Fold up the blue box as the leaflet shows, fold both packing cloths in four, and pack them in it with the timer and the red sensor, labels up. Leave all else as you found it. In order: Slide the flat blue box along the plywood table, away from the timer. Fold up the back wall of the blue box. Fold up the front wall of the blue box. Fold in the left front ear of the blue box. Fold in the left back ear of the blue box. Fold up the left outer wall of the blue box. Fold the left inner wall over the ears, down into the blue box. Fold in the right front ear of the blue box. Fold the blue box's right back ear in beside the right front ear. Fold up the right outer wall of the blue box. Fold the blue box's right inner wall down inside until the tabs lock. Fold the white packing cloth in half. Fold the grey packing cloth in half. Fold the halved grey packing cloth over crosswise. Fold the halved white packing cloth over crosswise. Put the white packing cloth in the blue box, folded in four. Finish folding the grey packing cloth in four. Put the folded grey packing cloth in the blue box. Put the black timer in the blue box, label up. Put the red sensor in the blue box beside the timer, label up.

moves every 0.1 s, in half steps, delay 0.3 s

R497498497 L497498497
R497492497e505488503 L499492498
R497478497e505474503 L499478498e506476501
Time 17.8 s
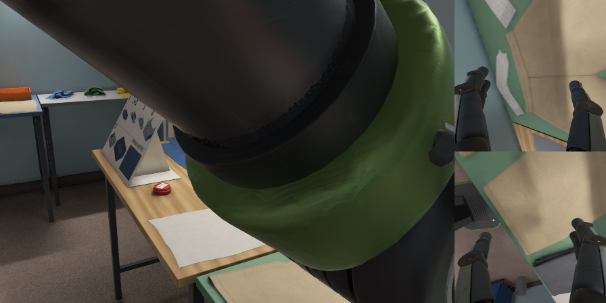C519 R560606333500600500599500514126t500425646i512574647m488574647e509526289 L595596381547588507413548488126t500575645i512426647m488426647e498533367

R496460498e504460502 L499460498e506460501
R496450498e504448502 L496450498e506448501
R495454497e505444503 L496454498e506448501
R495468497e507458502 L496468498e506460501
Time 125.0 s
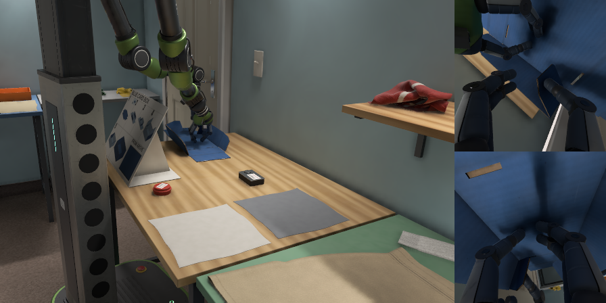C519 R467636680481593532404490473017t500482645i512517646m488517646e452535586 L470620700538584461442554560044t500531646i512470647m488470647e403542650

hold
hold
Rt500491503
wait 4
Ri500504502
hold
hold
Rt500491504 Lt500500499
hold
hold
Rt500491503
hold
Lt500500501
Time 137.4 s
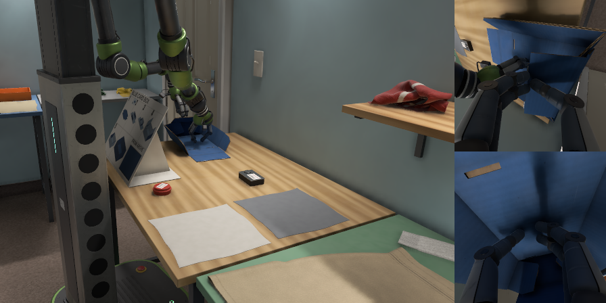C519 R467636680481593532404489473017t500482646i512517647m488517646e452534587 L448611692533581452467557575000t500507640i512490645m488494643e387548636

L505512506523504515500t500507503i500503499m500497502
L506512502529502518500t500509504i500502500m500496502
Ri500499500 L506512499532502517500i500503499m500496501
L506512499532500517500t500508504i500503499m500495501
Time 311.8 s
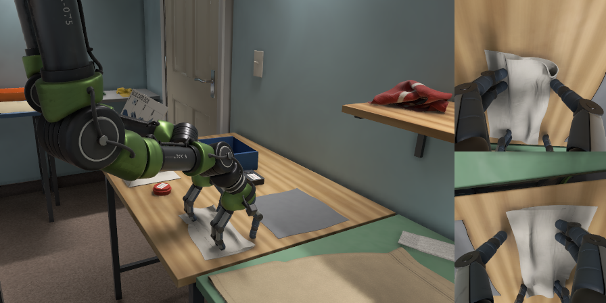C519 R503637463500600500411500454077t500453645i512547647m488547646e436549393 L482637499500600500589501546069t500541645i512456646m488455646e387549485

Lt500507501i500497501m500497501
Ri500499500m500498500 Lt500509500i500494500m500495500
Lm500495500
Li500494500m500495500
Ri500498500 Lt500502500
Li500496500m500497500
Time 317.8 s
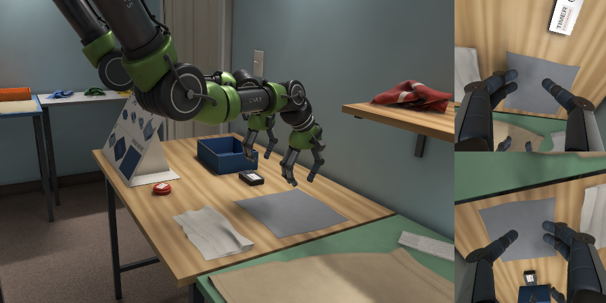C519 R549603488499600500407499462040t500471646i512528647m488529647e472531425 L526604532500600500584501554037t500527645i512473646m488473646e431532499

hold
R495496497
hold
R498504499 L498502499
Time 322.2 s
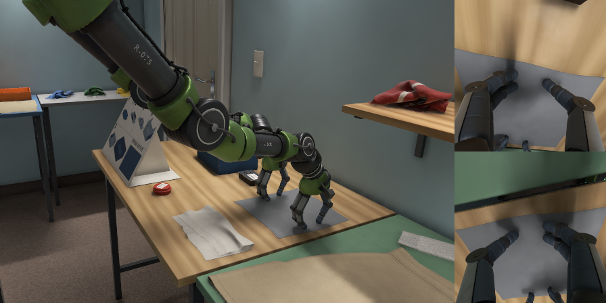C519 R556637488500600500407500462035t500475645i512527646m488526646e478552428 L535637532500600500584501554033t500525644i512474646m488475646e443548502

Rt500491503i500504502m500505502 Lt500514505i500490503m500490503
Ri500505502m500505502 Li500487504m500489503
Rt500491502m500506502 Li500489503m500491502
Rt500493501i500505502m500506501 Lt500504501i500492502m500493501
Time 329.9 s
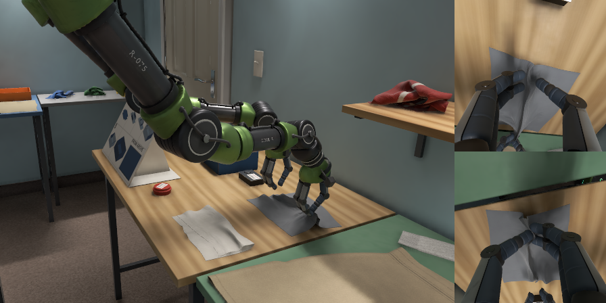C519 R555628487500600500408500462000t500496641i512508644m488508644e474556425 L537627531500600500586500552020t500519645i512482647m488482647e441550500

Lt500501500
hold
hold
R496496500 L498500499
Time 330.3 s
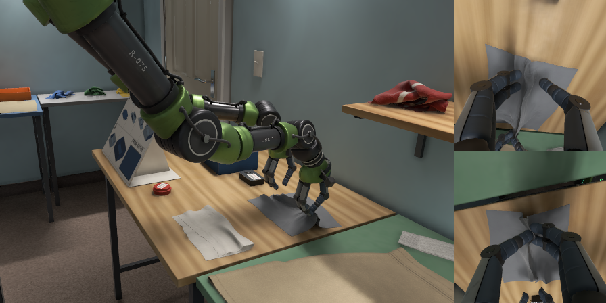C519 R555628487500600500408500462000t500496641i512508644m488508644e474556425 L539626530500600500586500551029t500524646i512478647m488478647e443548500

Re502508501 L498508499e508502502
Re500522500 L498518499e508514502
R498498499e500532500 L496528500e505528503
Re500536500 L497532501e505530503
R498498499e502532501 L497530501e505528503
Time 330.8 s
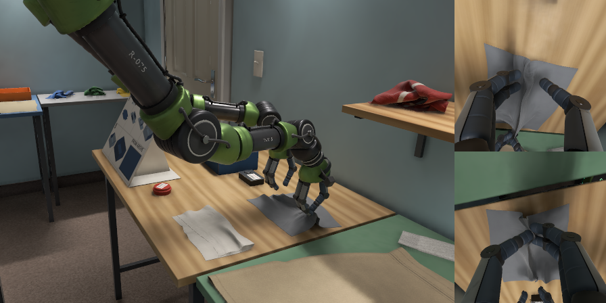C519 R555628487500600500408500462000t500496641i512508644m488508644e474558424 L540628530500600500586500551029t500524646i512477647m488478647e443549501

R498500499e502524501 L498522499e506518501
hold
hold
hold
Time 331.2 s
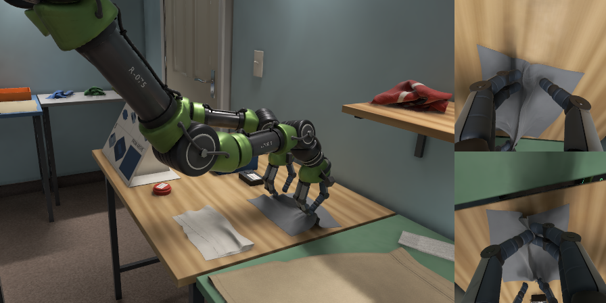C519 R555628487500600500408500462000t500496641i512508644m488508644e473564424 L540633530500600500586500551029t500524646i512477647m488478647e443555501

hold
R498498499
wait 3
L496502498
L496508498
L498512499
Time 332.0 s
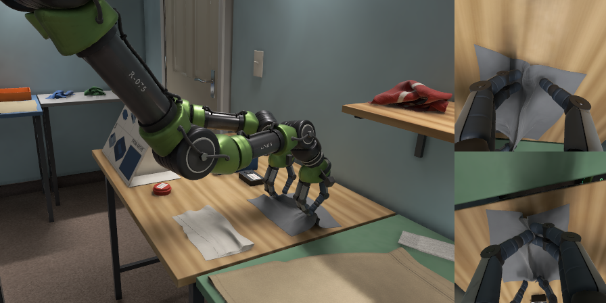C519 R555628487500600500408500462000t500496641i512508644m488508644e473565424 L540634530500600500586500551029t500524646i512477647m488478647e443556501

L500512500
L500512500
L498512499
L496508498
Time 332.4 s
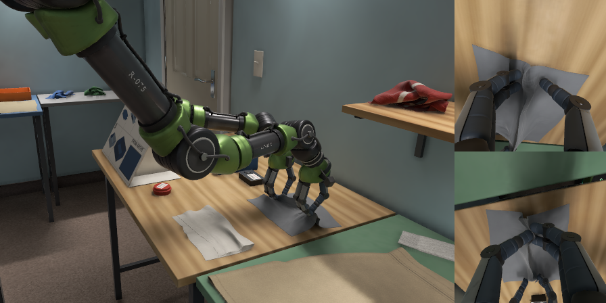C519 R555628487500600500408500462000t500496641i512508644m488508644e473565424 L540635530500600500586500551029t500524646i512477647m488478647e444555501

hold
hold
hold
Lt500497499i500503499m500503499
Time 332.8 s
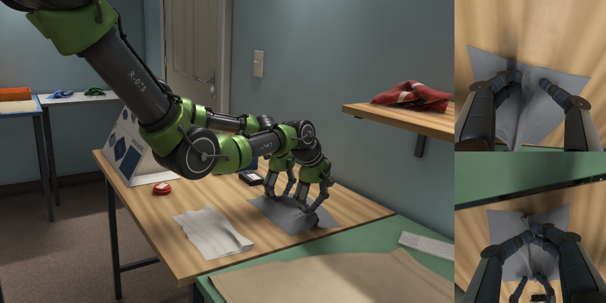C519 R555628487500600500408500462000t500496641i512508644m488508644e473565424 L540637530500600500586500551029t500524646i512477647m488478647e445554501

Lt500491497i500507498m500507498
Lt500486495i500511497m500511497
Lt500487495i500510497m500510497
Lt500486494i500512496m500512496
Lt500491497i500508498m500508498
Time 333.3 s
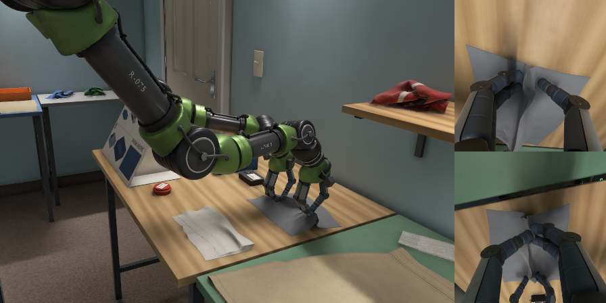C519 R555628487500600500408500462000t500496641i512508644m488508644e473565424 L540637530500600500586500551011t500513642i512485644m488486644e445554501

Lt500492498i500508498m500508498
hold
Lt500488495i500511496m500511496
hold
Lt500487494i500512495m500513495
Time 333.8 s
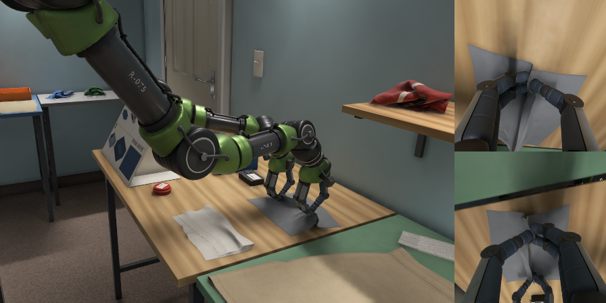C519 R555628487500600500408500462000t500496641i512508644m488508644e473565424 L540637530500600500586500551000t500507641i512490644m488490644e445554501

Lt500486493i500513495
hold
Lm500514494
hold
Lt500485493
Li500513494
hold
Li500514494
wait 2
R498482499 L494482499
R498468499 L491466500500498500500
R496456498501500498500 L488454501
R495454497499500497500 L487450500
R494452499500500496500 L485450499503498499500
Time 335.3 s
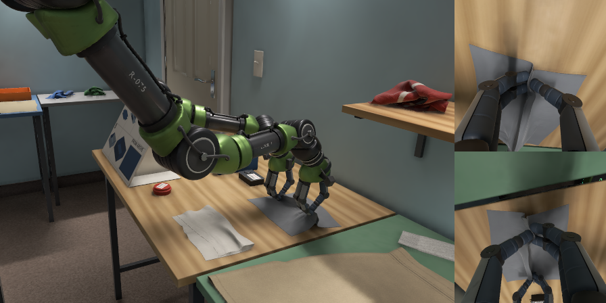C519 R555626487500600500408500462000t500496641i512508644m488508644e473565424 L540635530500600500586500551000t500507642i512490645m488490645e443555501

R494452499501500494500 L485450499
R492452498503500495500 L485450499502498496500
R491452495503500495500 L484450500502498496500
R488452493503500495500 L481452501503498495500
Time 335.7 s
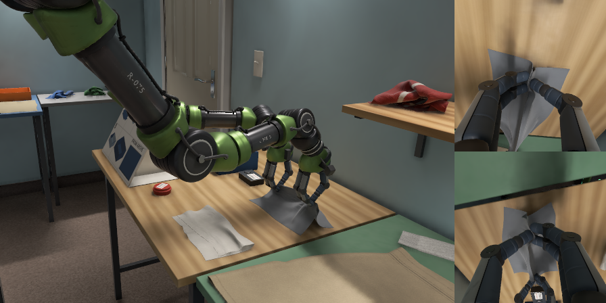C519 R554617487503600501408503462000t500496641i512508644m488508644e472566423 L537626530501600501585499552000t500507642i512490645m488490645e439560499

R485452494502500492500t500514493 L481452501
R481454492502500492500 L479452500503498495500
R479462489503500490500 L480452498503498495500
R475480487505500491500m500486494 L477452497506498494500
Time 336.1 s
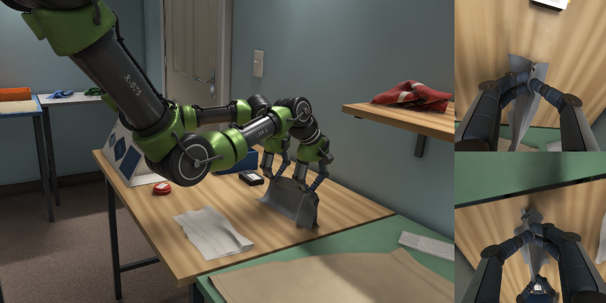C519 R553611487506600502408506462000t500496641i512508644m488508644e469568421 L535619530503600502585496553000t500507642i512490645m488490645e434564498

R472496485505500491500 L473454495506500494500
R468514480502500492500i500486494 L471466491507500492500
R464522478502500492500t500514492 L467482489507500492500
R464528478502500492500 L464502487507500492500
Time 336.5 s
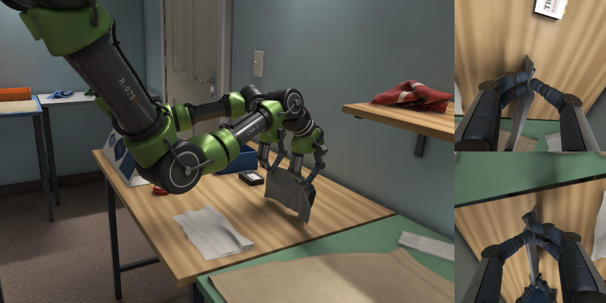C519 R549606485511599505408512462000t500496641i512508644m488508645e465571418 L532611530507600504584492553000t500507642i512490645m488490645e429567497

R464530478502500492500 L460516485507500492500
R466532479504500493500 L459528483505500491500
R468532480505500491500 L458532482505500491500t500484492
R468534480503500490500 L459534483505500491500
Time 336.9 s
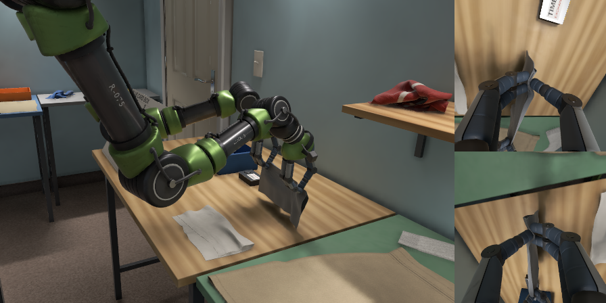C519 R543611482516598507409517462000t500496641i512508645m488508645e458575413 L526610527512599508584485553000t500508642i512491644m488490645e422572494

R469534481503500490500 L462532482507500492500
R469536481503500490500 L464534483507500490500m500515493
R471534482503498490500 L466534484507502490500
R471536482504498488500 L465536485506502489500
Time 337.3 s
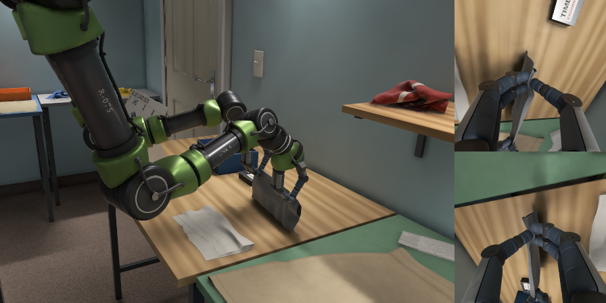C519 R538616480521597509410522462000t500496641i512508645m488508645e451579407 L520615524517598510583480552000t500507642i512491645m488490645e412576491

R471534482504498488500 L465536485506502489500
R469534481506500489500 L466538484507502490500
R469534481505500491500 L466536484507502490500
R469534481505498491500 L466536484508502489500i500514494
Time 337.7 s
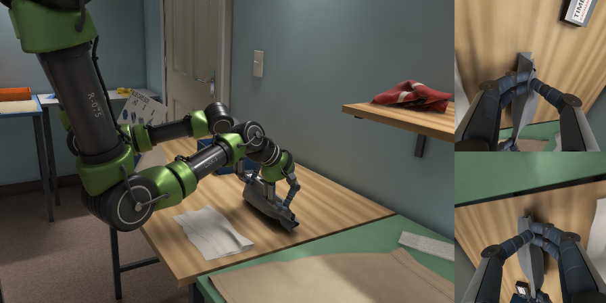C519 R534622477526596511412529462000t500496641i512508645m488508645e444581401 L515621521522597514582474551000t500507642i512491645m488490645e403580489

R469534481503498490500 L464536483507502488500
R468534483504498488500 L464536483507502488500
R468534483504498488500 L464534483506502489500
R469534481504498488500 L463534484507502490500
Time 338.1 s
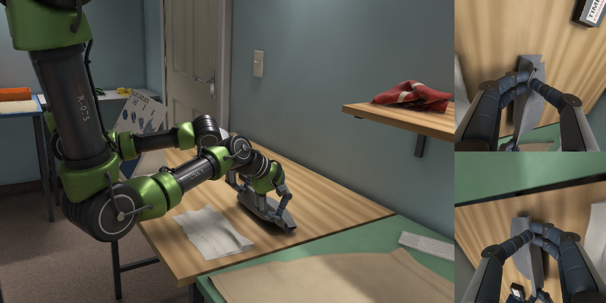C519 R529627474531594514414534462000t500496641i512508645m488508645e438582395 L509627519529594517581467549000t500507642i512491645m488490645e394582487

R471532482505498491500 L466532484507502490500
R478524486504500493500 L474524488
R487514491502500496500 L485514494503500495500
R496506495
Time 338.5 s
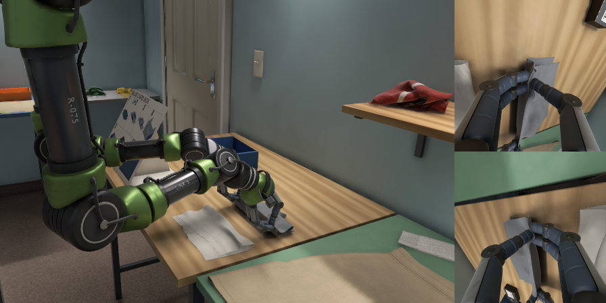C519 R524632472537591517417541462000t500496641i512508645m488508645e433583390 L504632516534592521579460547000t500507642i512491645m488490645e385583485

hold
hold
hold
R498500499t500510495i500490496m500490496 L499500497t500485492i500513494m500514494
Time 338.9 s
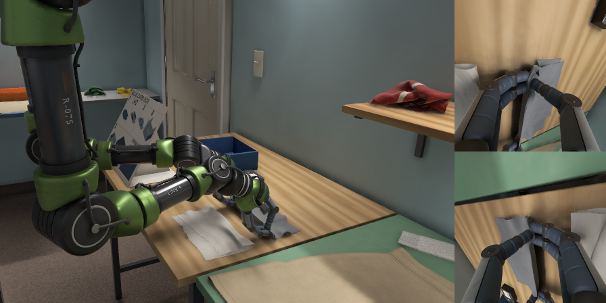C519 R522634471538591518418542462000t500496641i512508645m488508645e432583388 L502634515537591521578458546000t500507642i512491645m488490645e383583485

R497500501t500508497i500492497m500491497 L500500496t500486493i500513495m500513494
R496500503499500502500t500504499i500495498m500495498 L500500496499500502500t500491496i500509497m500509496
R497500501498500504500t500495502i500502500m500502500 L499500497498500504500t500502501i500499500m500499500
R496498500497500505500t500487503i500508501m500509501 L496498498496500507500t500510503i500493501m500493501
R495496497495500509500t500488503i500506501m500507501 L495498497495500509500t500511503i500492501m500492501
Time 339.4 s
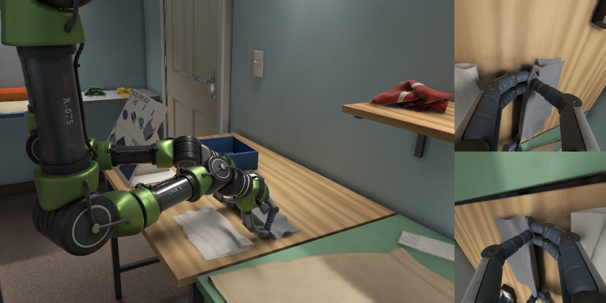C519 R522634471538591518418542462000t500496642i512509645m488508645e432583388 L502634515537591522578458546000t500508642i512491645m488490645e383583485

R493496496494500511500t500487502i500509501m500510501 L493496496494500511500t500512502i500491501m500491501
R489496494494500515500t500494501i500505501m500505501 L489496494492500514500t500506501
R486496492493500517500t500495500i500506500m500505500 L486494492491500516500t500504501i500496501m500496501
R482494490493500517500t500497500i500504500m500504500 L482494490490500515500t500502500i500497500m500497500
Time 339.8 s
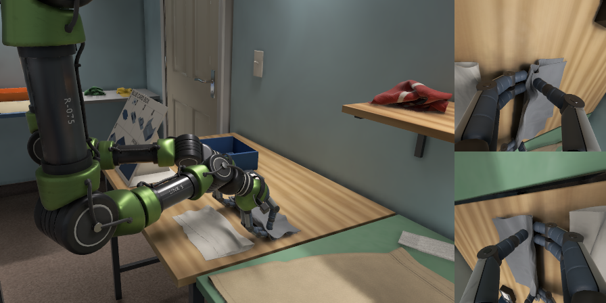C519 R522634471535592516416538462013t500485645i512515646m488515646e433583389 L502634514533592520580462547016t500517645i512484646m488484646e384583485

R479492489491500516500 L479494489490500515500i500498500m500498500
R477490488491500516500t500498500i500502500 L479490489490500515500t500502500i500498500
R479486489491500516500m500501500 L479486489491500516500m500499500
R480478491493500517500t500498500i500502500m500502500 L481478490491500516500t500502500i500498500m500498500
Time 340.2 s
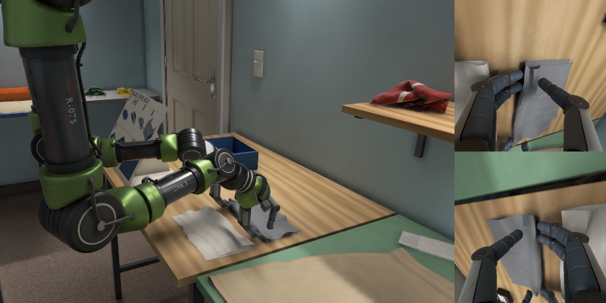C519 R519633470525596511413528460026t500478645i512521646m488521646e434583390 L499633513524596514583472549027t500522645i512479646m488478646e385583485

R485466494491500520500t500498500 L485464494490500519500
R493450496489502524500t500497500i500503500m500504500 L490450501486500522500t500503500i500497500m500497500
R500434500488508526500t500497500m500503500 L495434513485500524500i500497500
R505424503490516527500t500496500i500504500m500504500 L496426525485500524500t500504500i500496500m500496500
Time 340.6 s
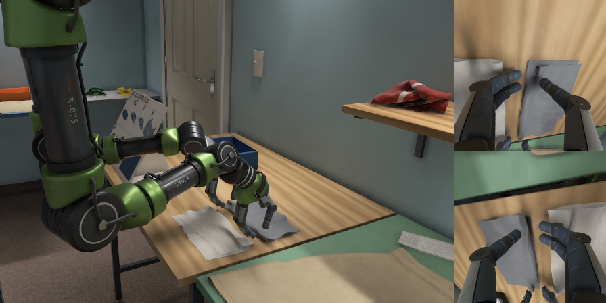C519 R516631468517598507411519459030t500476645i512523646m488523646e435583392 L496631511516598510584481550030t500524646i512477646m488477646e387583486

R508420507492526519500 L496420537490498518500
R507424508496532512500 L496422546
R503444506498526504500 L494444536
hold
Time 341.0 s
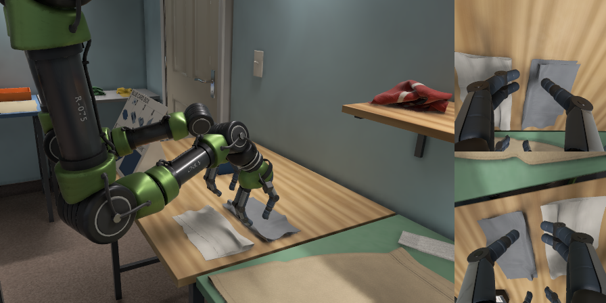C519 R516620468503600501407503464037t500472646i512526647m488527647e442582399 L495621514503600501586497551037t500528646i512474647m488474647e396581488

hold
hold
hold
hold
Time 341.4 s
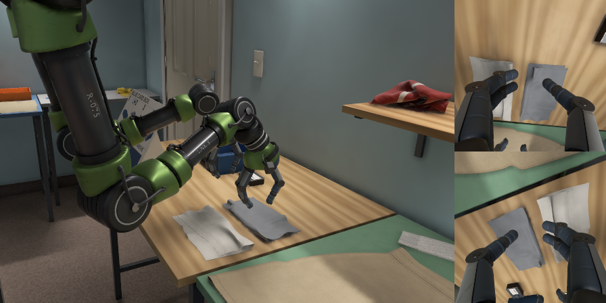C519 R516612469500600500403500477040t500471646i512528647m488528647e445581403 L494612519500600500586500552040t500529646i512472647m488472647e399581489

hold
hold
R500500500 L500500500
hold
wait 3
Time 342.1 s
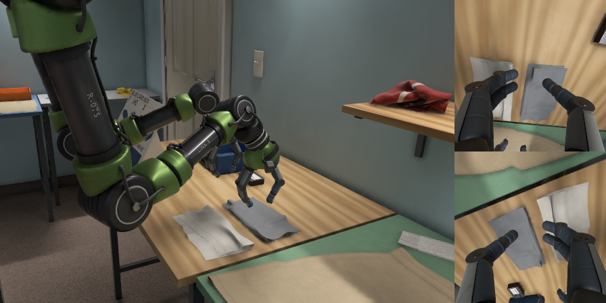C519 R517612469500600500403500477040t500471646i512528647m488528647e445581403 L494612519500600500585500552040t500529646i512472647m488472647e399581489

R499500502504514497500 L496492520500494500500
R503500504507530495500 L495484543500488500500
R503500506509542491500 L494478561500482500500
R504500509510546490500 L493478567500482500500
R504502509510546490500 L495478568500482500500
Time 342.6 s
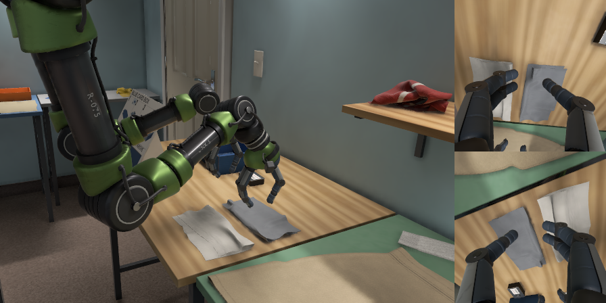C519 R517612469501600501402501481040t500471646i512528647m488528647e445581403 L494612521500600500585500553040t500529646i512472647m488472647e400580490

R506502510512546491500 L492480569500482500500
R506502510512546491500 L491480568500482500500
R504500509512548491500 L491480568500484500500
R504502509512548491500 L492480566500484500500
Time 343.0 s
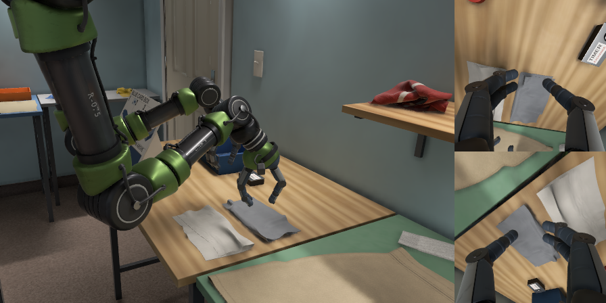C519 R518612471507600506401507507040t500471646i512528647m488528647e444580404 L494608532500600500579500562040t500529646i512472647m488472647e403579494

R506500510512546491500 L491480568502482501500
R506502510512546491500 L489480567503482499500
R506502510512546491500 L489482567503482499500
R506502510515544492500 L487484566501482498500
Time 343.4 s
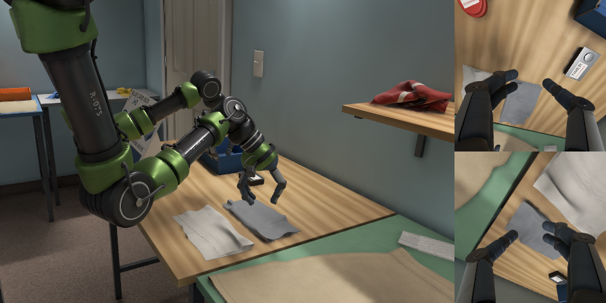C519 R519613473515598510407510535040t500471646i512528647m488528647e445580406 L492605544500600499572501569040t500529646i512472647m488472647e406578498

R506502510522542494500 L487484566501482498500
R506502510524540493500 L485484565502480496500
R506504510526540494500 L484484567503480495500
R506504510526540494500 L484484567503480495500
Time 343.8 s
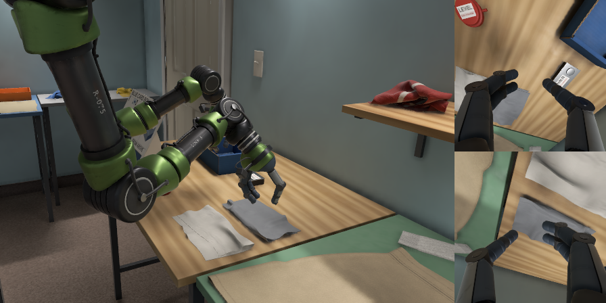C519 R521613475523596513420511559040t500471646i512528647m488528647e446579409 L491603555500600500564500577040t500529646i512472647m488472647e409576502

R508504511526540494500 L484484567501480494500
R508506511526540494500 L484484567501478494500
R508506511526542494500 L483486566501478494500
R506506510526542494500 L483486566504478493500
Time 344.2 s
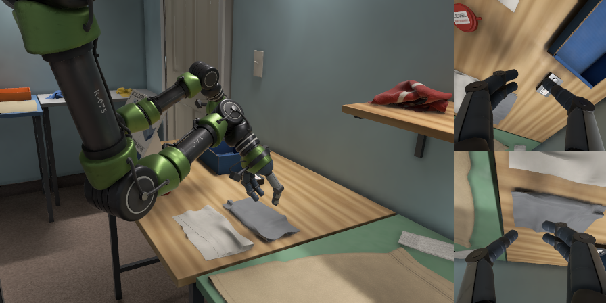C519 R522614477531593521437503578040t500471646i512528647m488528647e446579409 L488600567503600501555498584040t500529646i512472647m488472647e410575507

R505504512526540494500 L483486566504480493500
R505504512524540493500 L481486565503480495500
R505504512524540493500 L483486566503480495500
R505504512526540494500 L481488565503478495500
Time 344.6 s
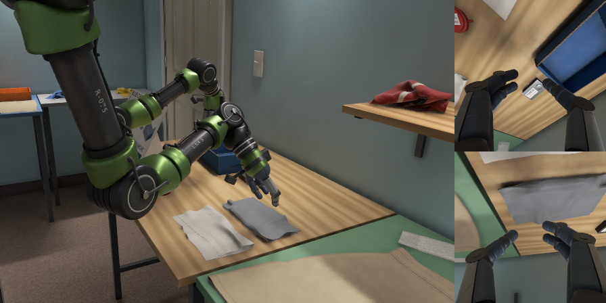C519 R524615480541587527458492590040t500471646i512528647m488528647e446579410 L486598579507600502543495590040t500529646i512472647m488472647e411573511

R505504512526540494500 L481488565503478495500
R505504512528540499500 L478488566503478495500
R505504512529538505500 L480490562501480494500
R505504512529536509500 L485492544
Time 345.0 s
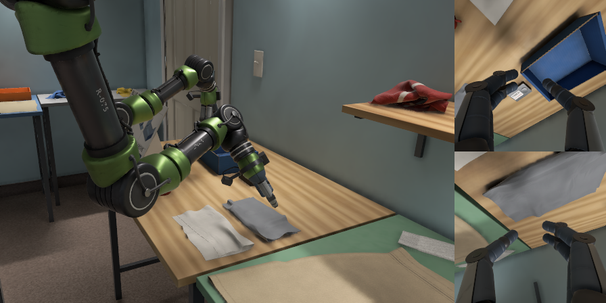C519 R525616482551581529479479596040t500471646i512528647m488528647e447578411 L483596590510599504532493595040t500529646i512472647m488472647e412571516

R505504512530536512500 L493494521502494496500
R507502513530536512500
R507502513530536512500
R507502513531536510500
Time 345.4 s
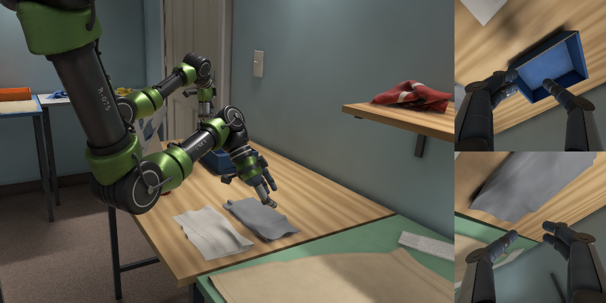C519 R526617485556578530501463593040t500471646i512528647m488528647e448578413 L480595600512599506522492597040t500529646i512472647m488472647e413569521

R504504514531536510500
R502504513531536510500
R502502513530536512500
R501502512530536512500
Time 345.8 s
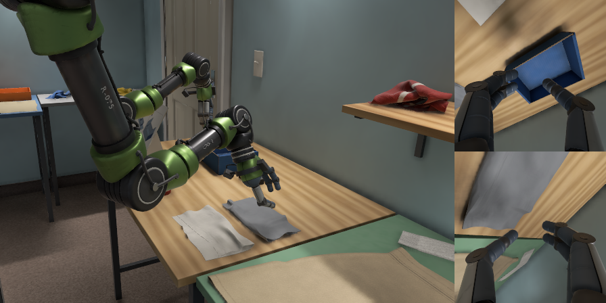C519 R528618487557576531523448582040t500471646i512528647m488528647e450577414 L480595601512599507521491597040t500529646i512472647m488472647e413569520

R499502511530536512500
R497504510530536512500
R495504509529538513500
R496504507524538518500
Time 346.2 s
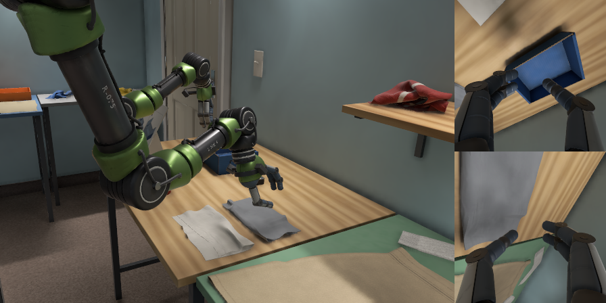C519 R528618490560574532543437565040t500471646i512528647m488528647e451577414 L480595601512599507521491597040t500529646i512472647m488472647e413569520

R495502509520538522500
R495502509516538525500
R495504509516538525500
R493504508516538525500
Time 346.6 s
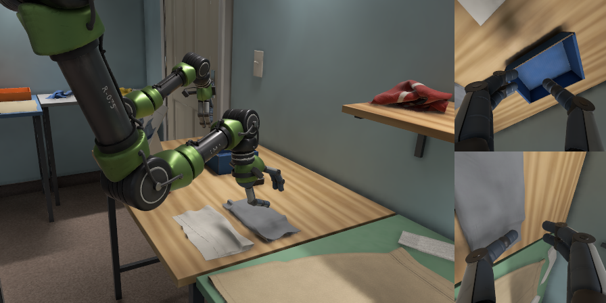C519 R527619492560574530561433543040t500471646i512528647m488528647e452576415 L480595601512599507521491597040t500529646i512472647m488472647e413569520

R493502508516538525500
R493504508517538527500
R496504507517538527500
R496504507517536527500
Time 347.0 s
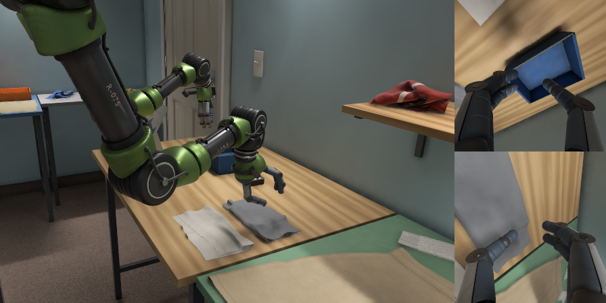C519 R527620494555580524577440521040t500471646i512528647m488528647e455575417 L480595601512599507521491597040t500529646i512472647m488472647e413569520

R496504507516536525500
R494504506516538525500
R495504504516538525500
R495504504515538526500
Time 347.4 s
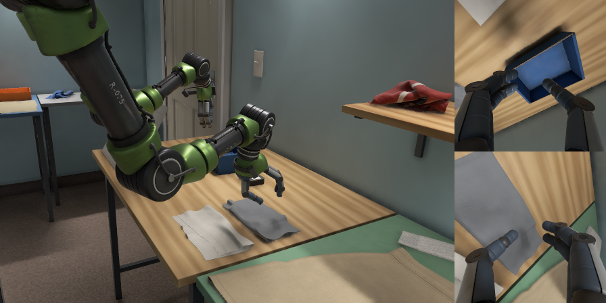C519 R526621495547586520588452497040t500471646i512528647m488528647e458573418 L480595601512599507521491597040t500529646i512472647m488472647e413569520

R495506504513538525500
R495506504507540524500
R494506503504542522500
R493504505501542523500
